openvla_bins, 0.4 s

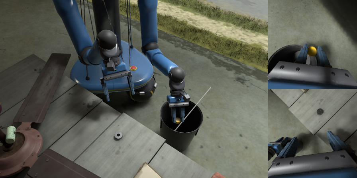R -56 22 875, 21 94 26, -96 26 -15, 94. L 217 151 1058, 7 97 21, -99 9 -9, 30. Camera 1251, 0 -68 -74

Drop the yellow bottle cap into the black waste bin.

128 128 128 128 128 128 255 151 129 196 129 116 115 0
